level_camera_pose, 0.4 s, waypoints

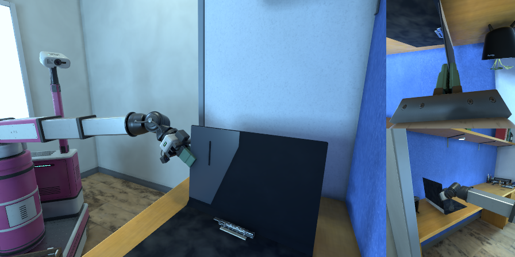R -6 226 593, 66 57 -50, 56 7 82, 3. Camera 1128, 0 20 98, 100 1 0
R499556398566557450556507582003

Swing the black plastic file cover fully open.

R485556397570557458546508588000
